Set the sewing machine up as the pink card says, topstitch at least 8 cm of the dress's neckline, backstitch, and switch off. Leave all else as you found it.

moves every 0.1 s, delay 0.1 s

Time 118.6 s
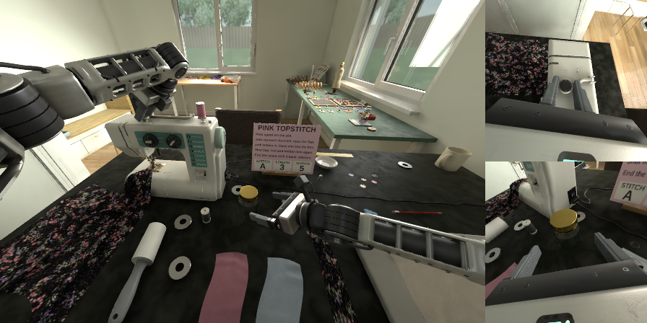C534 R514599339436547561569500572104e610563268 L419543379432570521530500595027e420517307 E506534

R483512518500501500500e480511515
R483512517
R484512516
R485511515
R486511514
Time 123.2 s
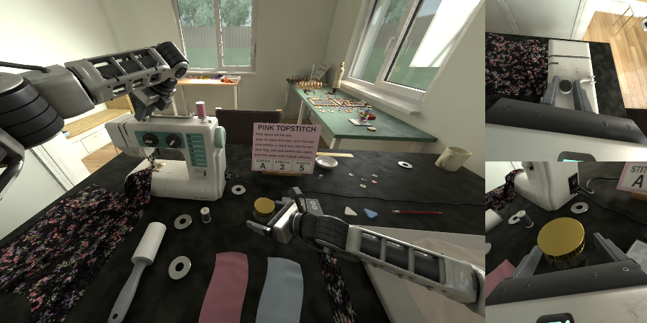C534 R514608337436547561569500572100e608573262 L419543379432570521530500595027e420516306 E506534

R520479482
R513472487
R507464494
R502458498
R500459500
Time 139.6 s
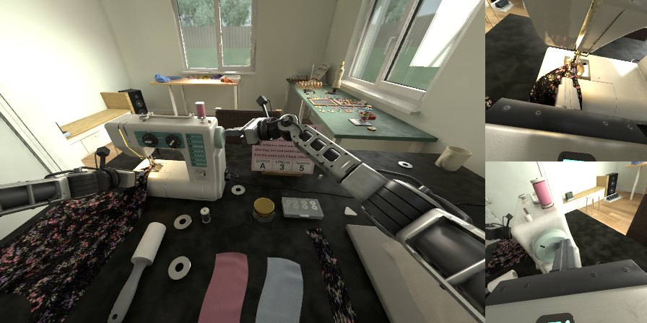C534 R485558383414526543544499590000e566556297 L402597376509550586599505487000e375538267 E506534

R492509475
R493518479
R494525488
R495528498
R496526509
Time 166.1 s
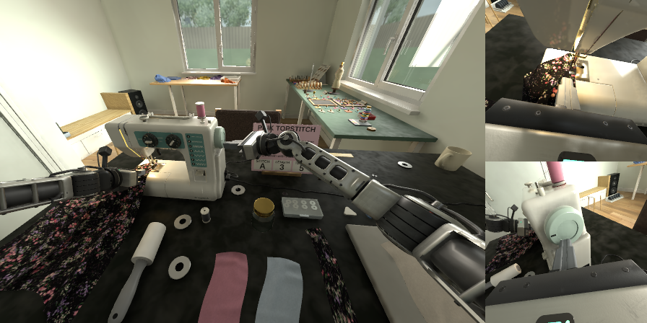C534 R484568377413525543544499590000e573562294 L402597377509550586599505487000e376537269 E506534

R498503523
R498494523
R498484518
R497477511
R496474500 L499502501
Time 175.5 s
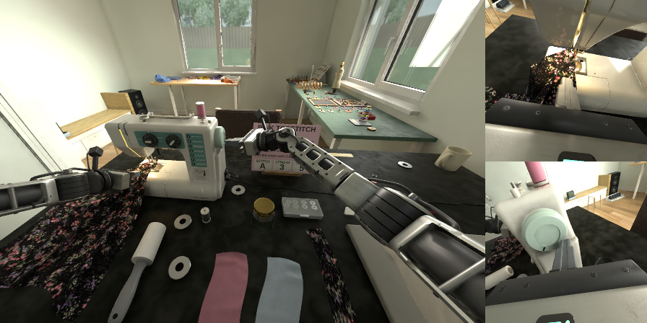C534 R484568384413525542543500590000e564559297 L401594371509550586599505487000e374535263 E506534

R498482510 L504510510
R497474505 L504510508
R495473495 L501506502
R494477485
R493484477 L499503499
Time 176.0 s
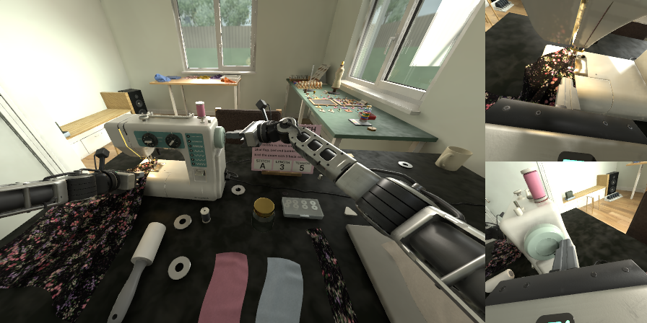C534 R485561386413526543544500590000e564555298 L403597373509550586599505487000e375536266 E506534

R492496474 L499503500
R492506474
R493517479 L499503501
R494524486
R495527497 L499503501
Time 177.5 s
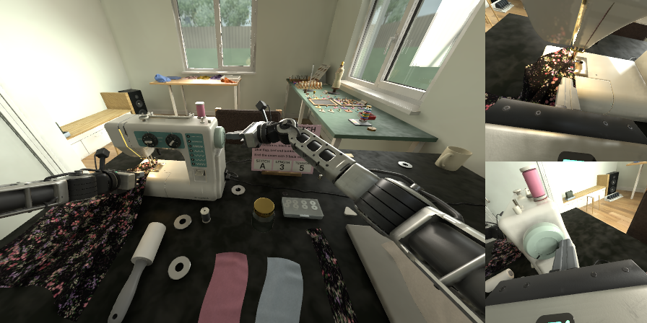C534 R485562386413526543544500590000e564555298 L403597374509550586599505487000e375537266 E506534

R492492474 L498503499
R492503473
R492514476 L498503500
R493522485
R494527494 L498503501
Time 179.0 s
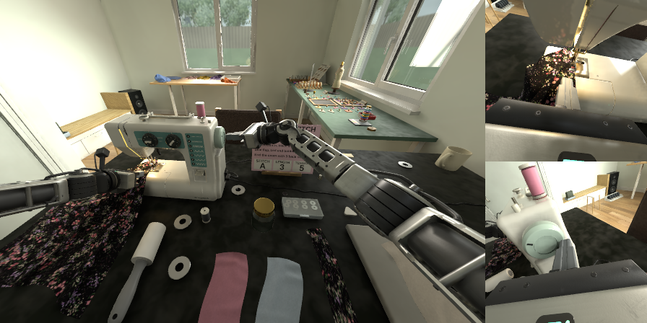C534 R485563386413526542544500590000e563555298 L402597374509550586599505487000e375536267 E506534

R492489476
R492500473
R492512475
R493520481
R494526491
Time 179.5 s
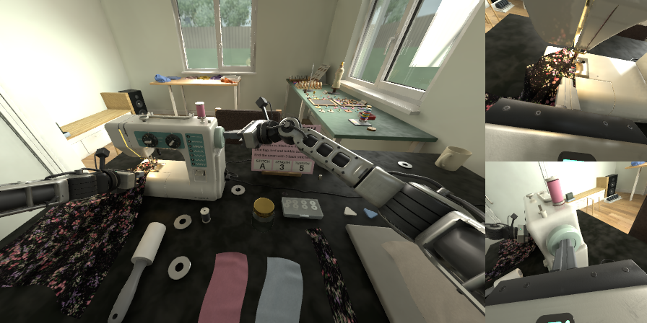C534 R484559377414525543545499589000e574557296 L402597375509550586599505487000e375537267 E506534

R495528501
R496524512
R497517519 L500502501
R497506523
R497497524 L500502502
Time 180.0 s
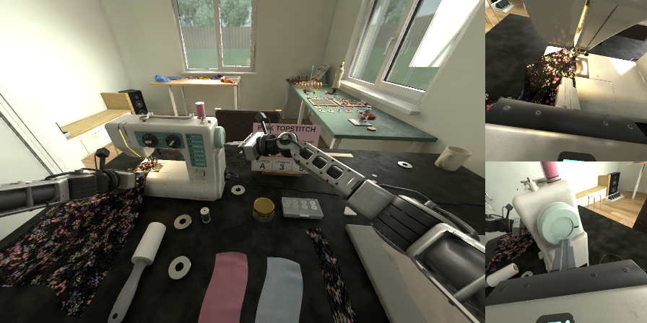C534 R484569379413525542544500590000e570562295 L402597375509550586599505487000e375537267 E506534

R497487519
R496481514
R496484508
hold
hold
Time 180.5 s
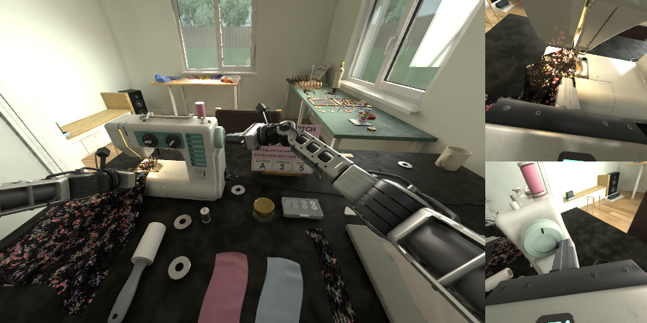C534 R485564387413526542543499590000e562556298 L402597375509550586599505487000e375537268 E506534

hold
hold
hold
hold
hold
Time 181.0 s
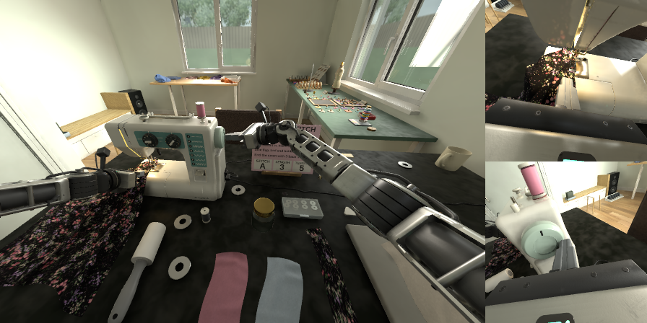C534 R485564387413526542543500590000e562556298 L402597375509550586599505487000e376537268 E506534

hold
R496488497
R496479492
R494477483
R493486476
R492498474
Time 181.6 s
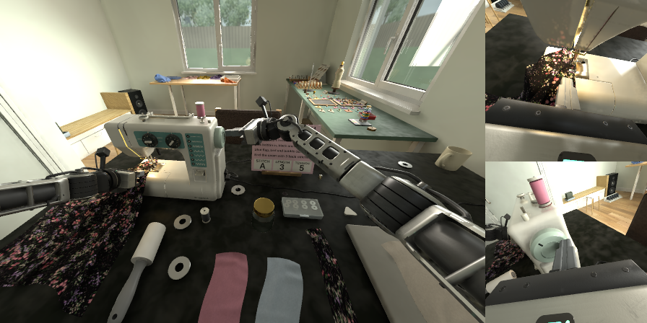C534 R485559384414526543544499590000e566554298 L402597375509550586599505487000e375536267 E506534

R492508474
R493518480
R494525487
R495528498
R496526509
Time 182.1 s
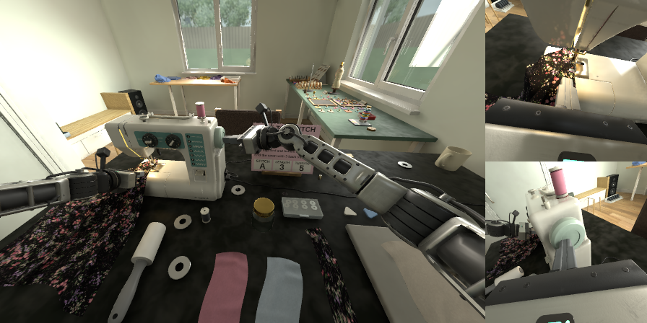C534 R484562375413525543544499590000e575559295 L402597375509550586599505487000e375537268 E506534

R497518518 L500502501
R497510523
R497499524
R497490521 L500502502
R497481515
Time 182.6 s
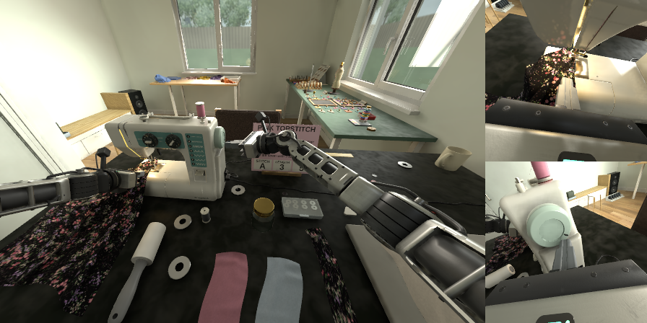C534 R485569383413525542543500590000e565560296 L402597375509550586599505487000e375537268 E506534

R496476507
R495474497 L499502501
R494475487
R493483479
R492493474 L500502500
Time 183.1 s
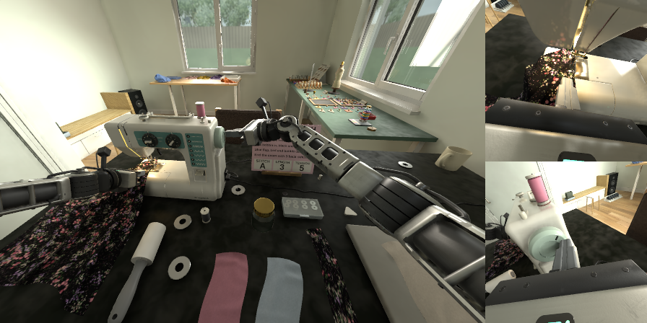C534 R485559385414526543544500590000e566554298 L402597376509550586599505487000e376536268 E506534

R492505473
R492515477
R493523485
R494527495
R496526506 L499502501
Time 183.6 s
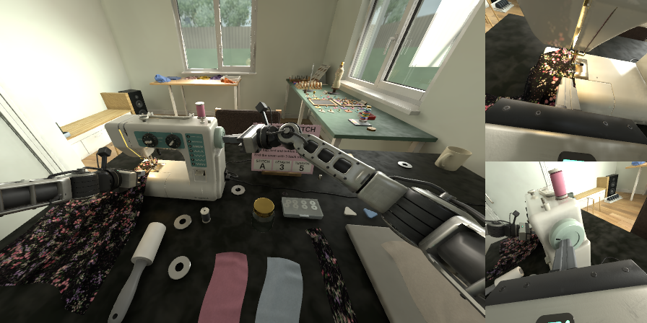C534 R484562375413525543544499590000e575559295 L403597376509550586599505487000e376537268 E506534

R497521515
R497512521
R498503524
R497492522
R497484518
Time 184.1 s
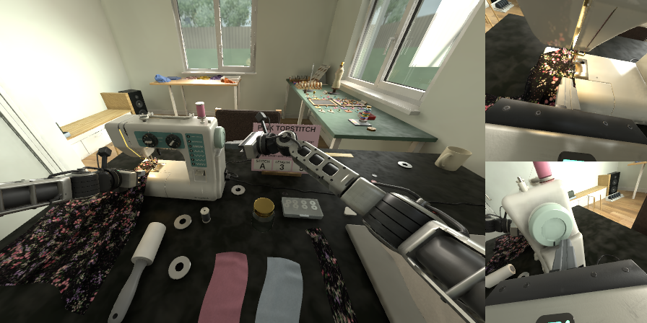C534 R485569382413525542543500590000e566561296 L403597376509550586599505487000e376537268 E506534

R496477510
R495473501 L499502501
R494475490
R493480481 L499502501
R492490475
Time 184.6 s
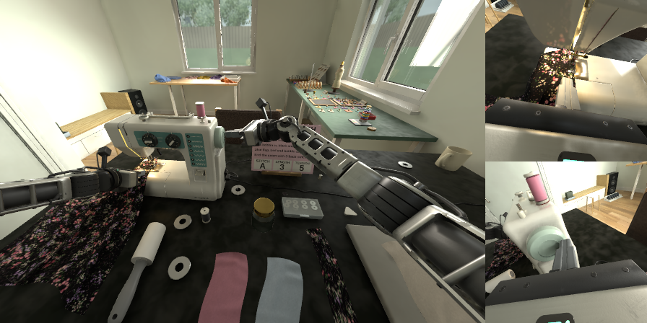C534 R485560385414526543544499590000e565554298 L403597376509550586599505487000e376536268 E506534

R492501473 L499502501
R492512476
R493521482 L499502501
R494527492
R495528502
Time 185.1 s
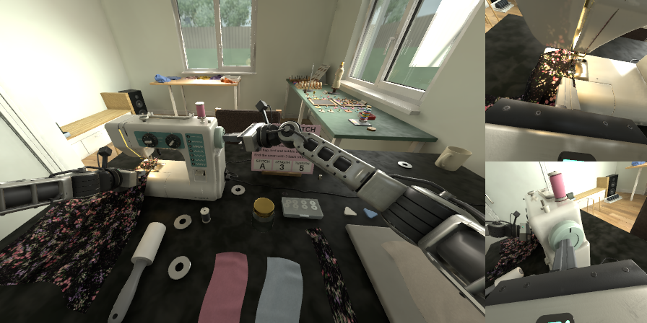C534 R484561375413525543545499590000e575558295 L403597377509550586599505487000e376537269 E506534

R496523513
R497516520
R498505523
R498496523
R497486519
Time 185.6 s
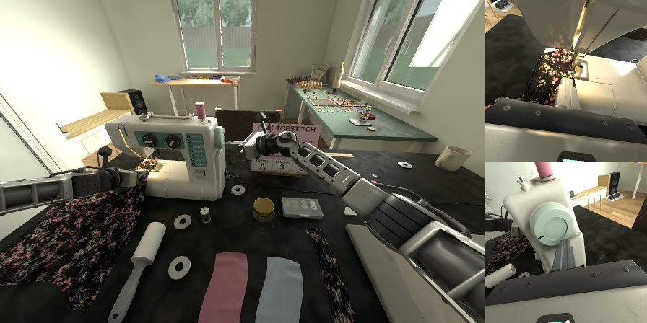C534 R485569382413525542543500590000e567561296 L403597377509550586599505487000e376537269 E506534

R496479512
R495474503
R495474495
R494481493
hold
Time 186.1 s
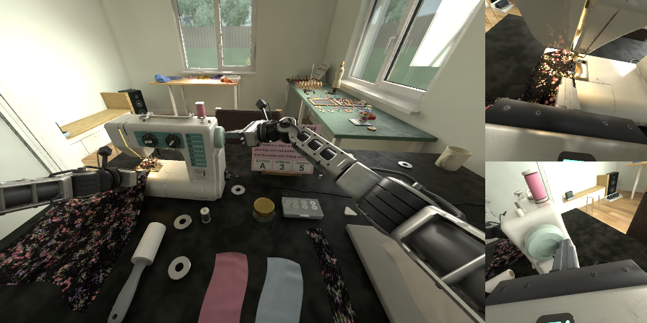C534 R485561386413526543544500590000e564554298 L403597376509550586599505487000e376536269 E506534

R495496498
hold
R496497497
R496494489
R495493480 L500502501
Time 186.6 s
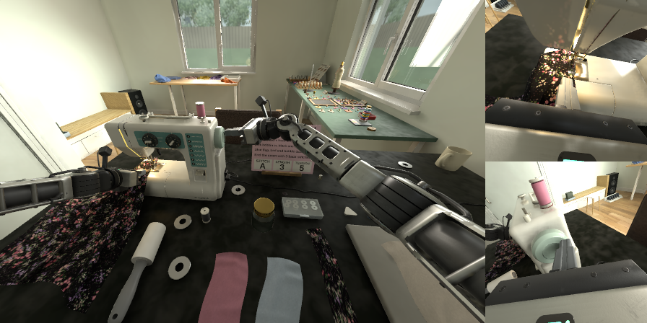C534 R485559385413526543544499590000e565554298 L403597377509550586599505487000e376536269 E506534

R493500474
R493510475 L499502501
R493520481 L499502501
R494525489
R495528500
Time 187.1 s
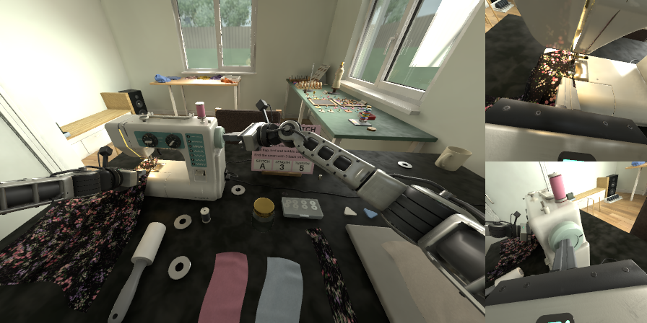C534 R484560376413525543545499590000e575558295 L403597377509550586599505487000e376537269 E506534

R496526510 L499502501
R497517519
R498509523
R498498523
R498489521
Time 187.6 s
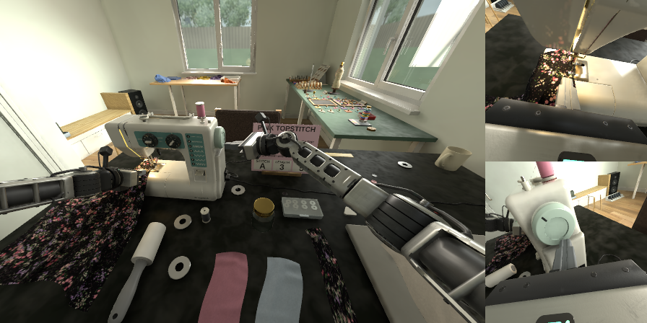C534 R484569381413525542543500590000e568561295 L403597377509550586599505487000e376537270 E506534

R497481514
R496475506 L499502501
R495474496
R494476486
R493485478
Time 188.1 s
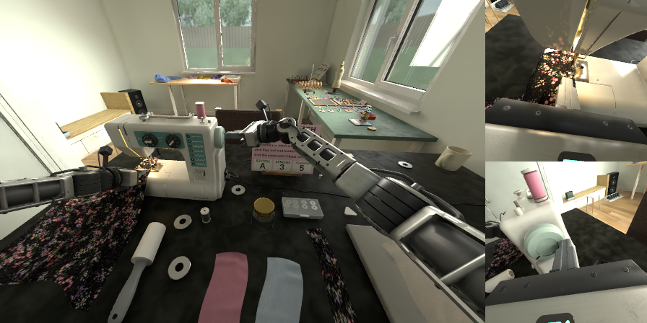C534 R485561386413526543544500590000e564555298 L403597377509550586599505487000e376536269 E506534

R493494473
R492506474
R493516478
R494524487 L500502501
R495528496
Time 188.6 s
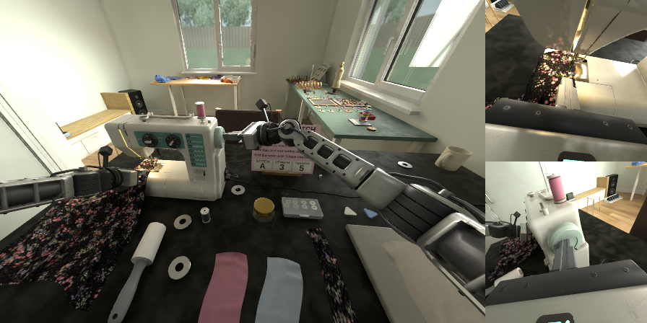C534 R484560376413525543545499589000e574557295 L403597377509550586599505487000e376537270 E506534

R496526508 L500502502
R497521516
R498511522 L499502502
R498502524
R498491522
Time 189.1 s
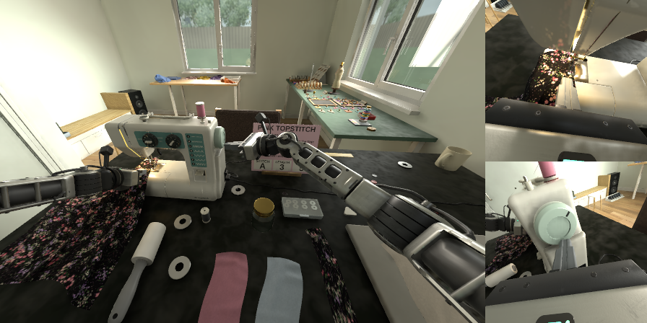C534 R484570380413525542543500590000e568562295 L403597378509550586599505487000e377537270 E506534

R497483516
R496476508
R495473499
R494475489
R493481480
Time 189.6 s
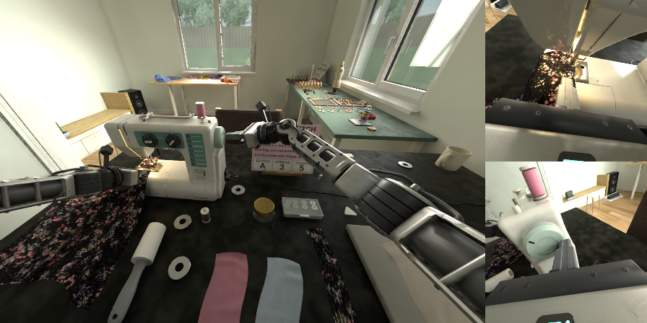C534 R485562386413526542544500590000e564555298 L403597378509550586599505487000e377536270 E506534

R493492475
R492502473
R493514477
R493522483
R494527493
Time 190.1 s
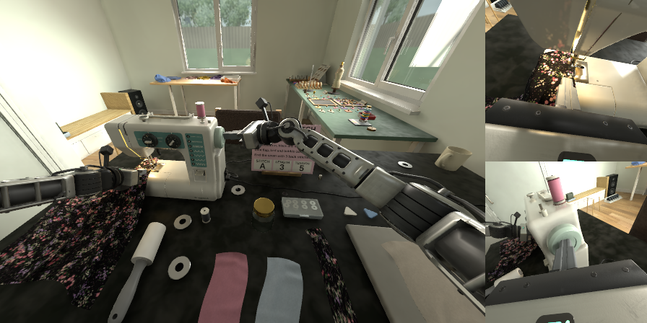C534 R484559376413525543545499590000e574557296 L403597378509550586599505487000e377537270 E506534

R496527503
R497522514 L499502501
R498515521 L499502502
R498504524
R498495523 L500502502
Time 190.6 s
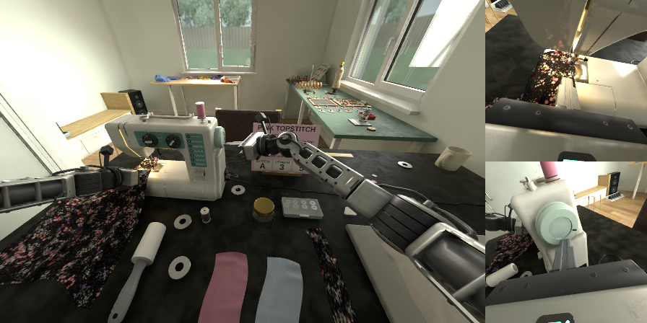C534 R484569380413525542543500590000e569562295 L403597378509550586599505487000e377537270 E506534

R497485518
R497478511
R496474502 L499502501
R495474492
R493480482
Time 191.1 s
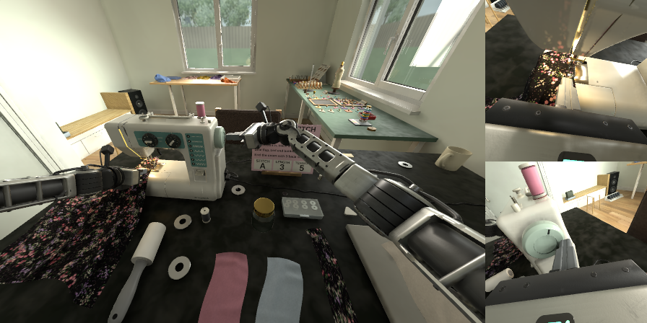C534 R485563386413526542544500590000e563555298 L403597378509550586599505487000e377536271 E506534

R493487477
R493494482
hold
hold
hold
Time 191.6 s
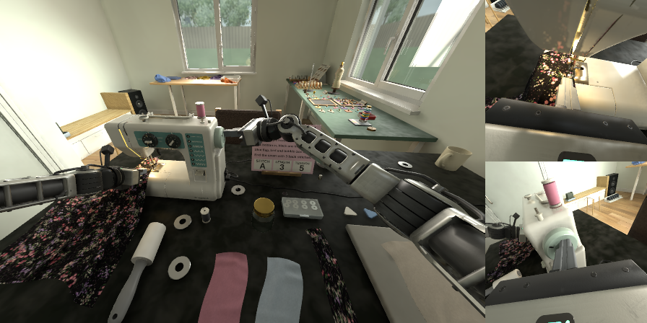C534 R484557380413526543544499590000e571555297 L403597379509550586599505487000e377537271 E506534

hold
hold
R496504489
R495511481
R494520482
R495525491
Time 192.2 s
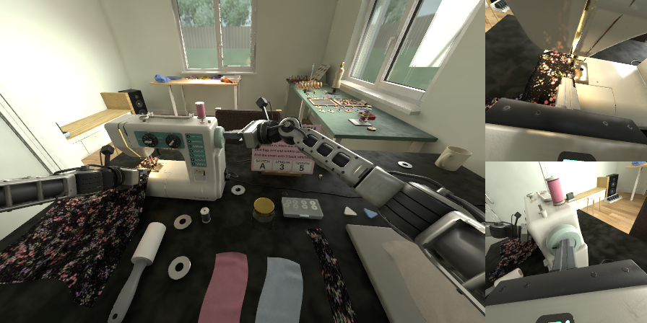C534 R484559377413525543544499590000e574556296 L403597379509550586599505487000e377537271 E506534

R496527502
R497525511
R498517519
R498508524
R498497524 L498502501
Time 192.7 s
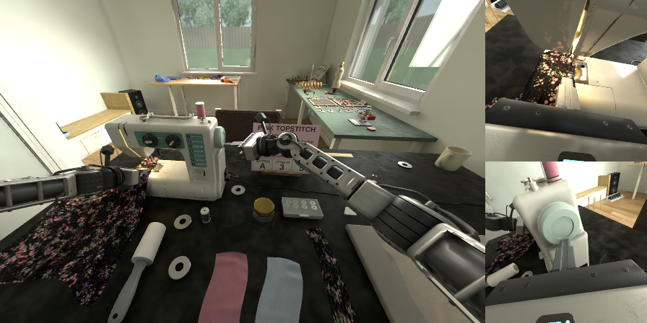C534 R484569379413525542543500590000e570562295 L403597379509550586599505487000e377537271 E506534

R498487521
R497480513 L499502502
R496474505
R495474494 L499502501
R494477484 L499502501
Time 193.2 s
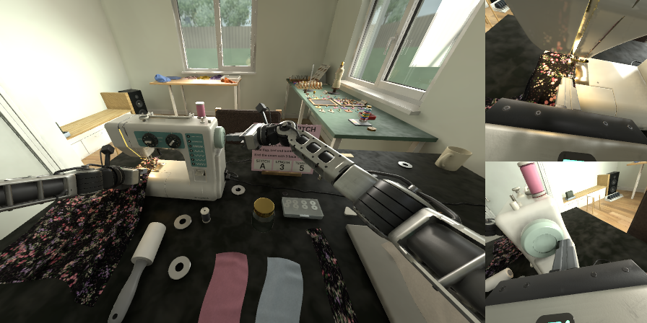C534 R485564387413526542544500590000e563555298 L403597379509550586599505487000e377536271 E506534

R493486477
R493496474
R493507474 L499502500
R493517478
R494524488
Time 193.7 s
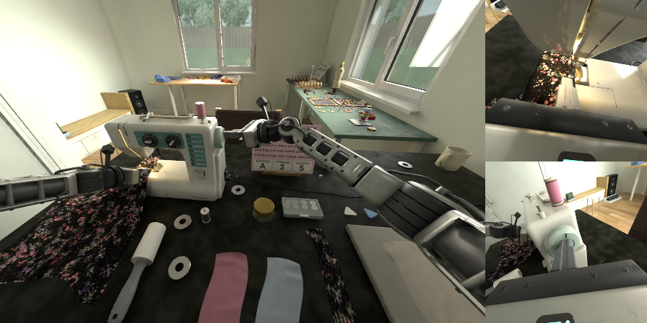C534 R484558377414525543545499589000e573556296 L403597379509550586599505487000e377536271 E506534

R495527497
R497525509
R498520517
R498510523
R498500524
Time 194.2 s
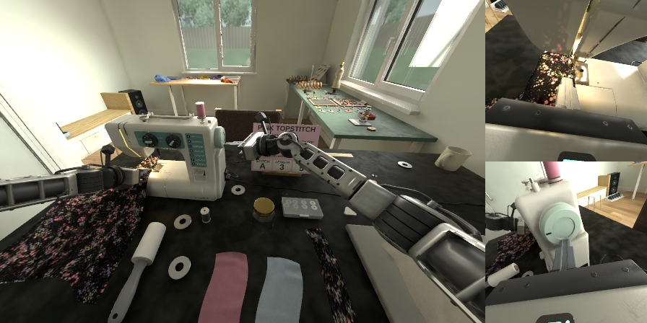C534 R484569378413525542544500590000e571562295 L403597379509550586599505487000e377537272 E506534

R498490521
R497482516
R497476507 L498502501
R496473498
R495476487 L499502501
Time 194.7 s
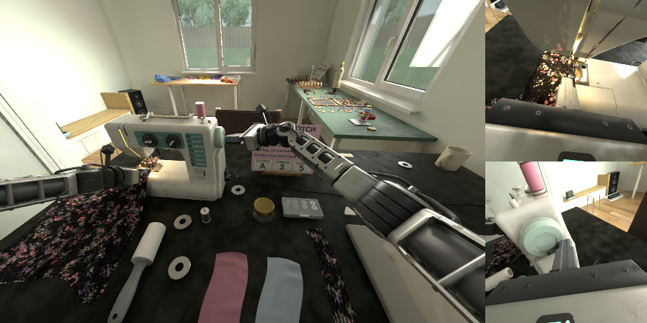C534 R485564386413526542544500590000e563556298 L403597379509550586599505487000e377536271 E506534

R494481479
R493493475
R493503474 L499502501
R493514478
R494522484 L500502501
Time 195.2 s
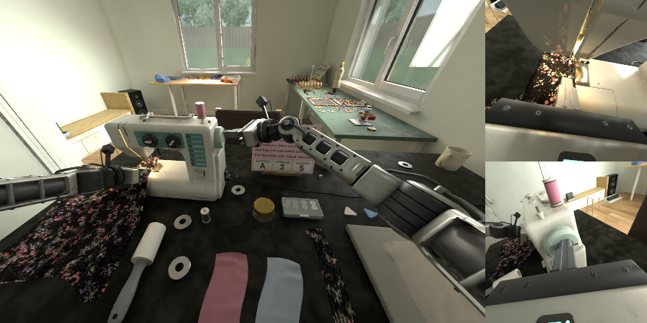C534 R484558378414525543545499589000e573556296 L403597380509550586599505487000e377536272 E506534

R495527494
R496527505
R497521515
R498513522
R498502524
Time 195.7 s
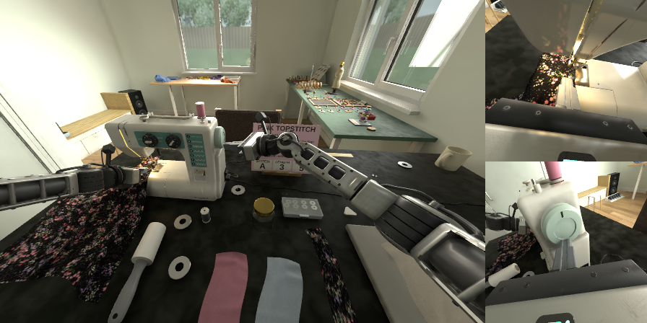C534 R484569378413525542544499590000e571562294 L403597380509550586599505487000e378537272 E506534

R498493523
R498484517 L499499500
R497477510 L498496497
R496473500 L497493490
R495474491 L496492483
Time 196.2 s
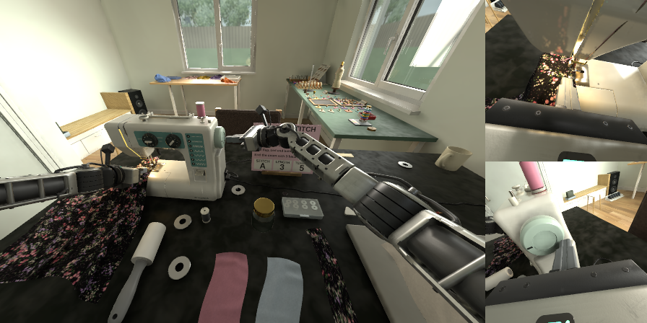C534 R485565386413526542543500590000e563556298 L403597379509550586599505487000e377536271 E506534

R494480481 L496495480
R493489475 L497497482
R493501473 L499500488
R493510475
R494510483
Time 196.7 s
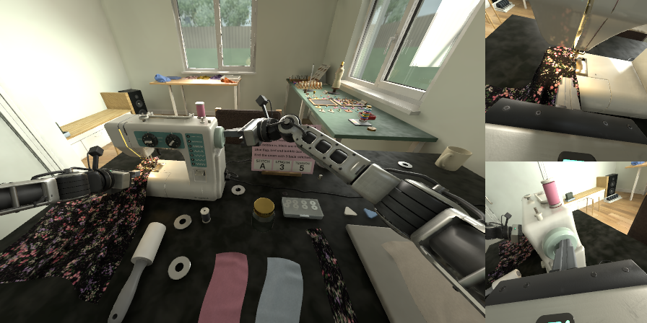C534 R484558379414525543545499589000e572555296 L401594371509550586599505487000e374535263 E506534

hold
hold
L499500500
hold
hold
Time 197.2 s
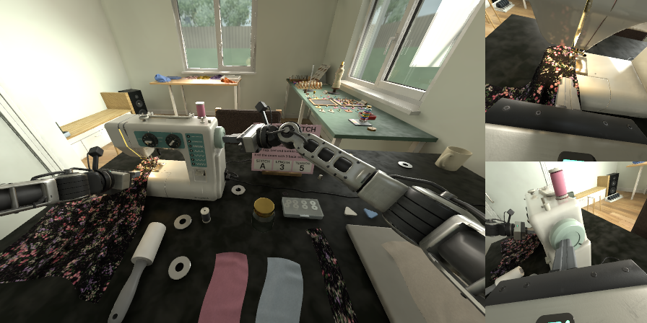C534 R484560375413526543544500590000e575557295 L401594371509550586599505487000e374535263 E506534

hold
L499499500
hold
L499500499
hold
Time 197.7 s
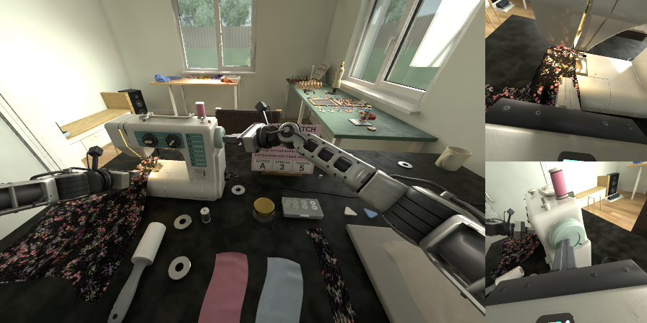C534 R484560375413526543544500590000e575557295 L401594371509550586599505487000e374535263 E506534

hold
R497510497 L505505504
R497520497 L510509507
R497526503 L508509507
R497522513 L502507503
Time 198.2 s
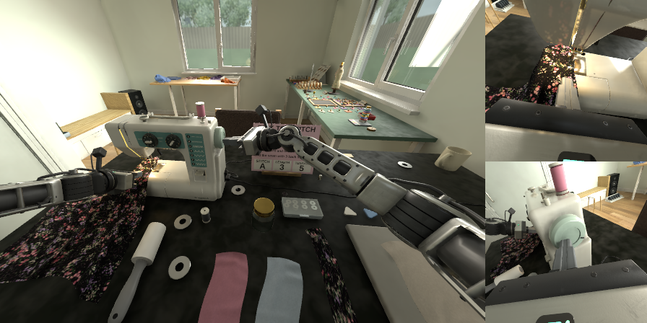C534 R484564375413525543544499590000e575560294 L403596372509550586599505487000e374536265 E506534

R498514520 L499504501
R498506523
R498495522
R498487520
R497479513
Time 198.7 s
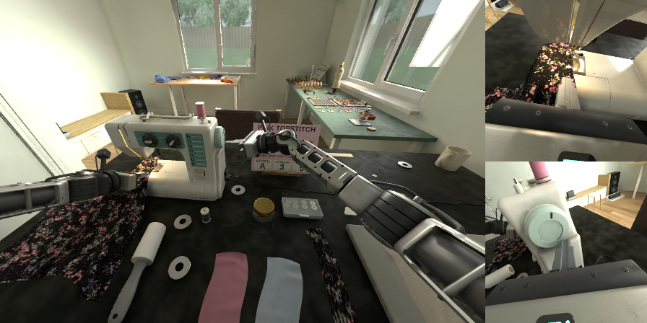C534 R485569384413526542543500590000e565560296 L404597373509550586599505487000e375536266 E506534

R496474504
R495474493
R494477483
R493487476
R493497473 L498502500
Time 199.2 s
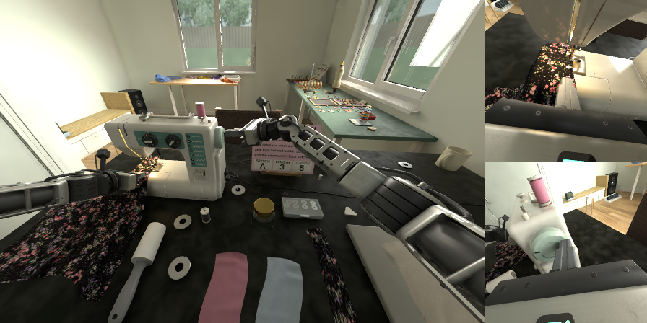C534 R485559384414526543544499590000e567554298 L404597373509550586599505487000e375536266 E506534

R493509475
R493518480 L498502500
R494524489
R495527499
R497524510 L498502501
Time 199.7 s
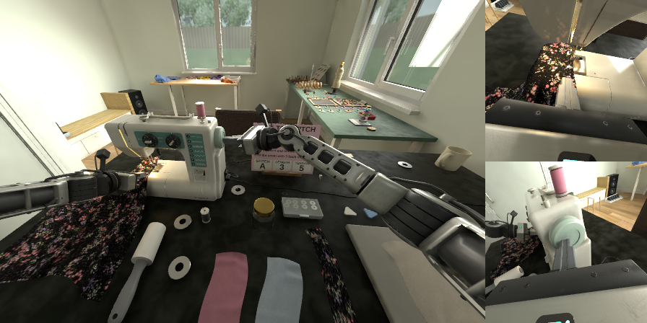C534 R484563375413525543544499590000e575559295 L403597373509550586599505487000e375537266 E506534

R498519518
R498509523 L498502501
R498499524 L498502502
R498489521
R497481515 L499501502
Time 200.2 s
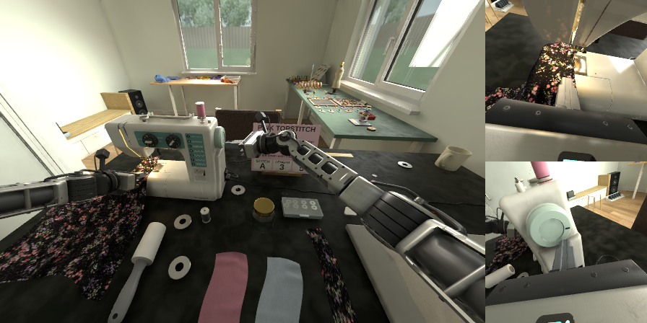C534 R485569383413525542543500590000e565560296 L403597373509550586599505487000e375537266 E506534

R496476506
R496473496
R494476486 L499502501
R493483478
R493494474
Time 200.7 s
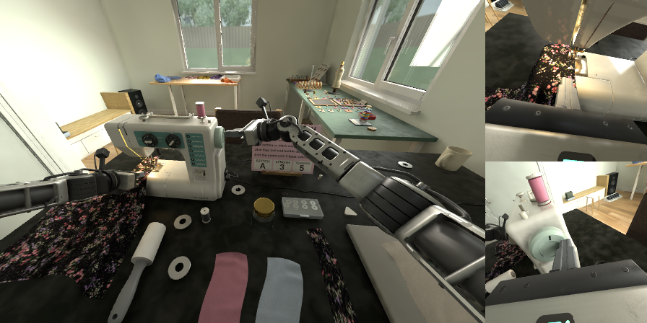C534 R485559385414526543544500590000e566554298 L403597374509550586599504487000e375536266 E506534

R493505474
R493516479 L499502500
R494523486
R495527496
R496526506
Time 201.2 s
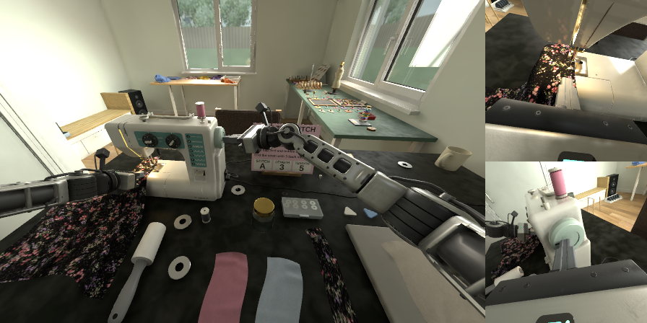C534 R484562375413525543544499590000e575559295 L402597374509550586599505487000e375536267 E506534

R497520516
R498512522
R498501524
R498492522
R498483516
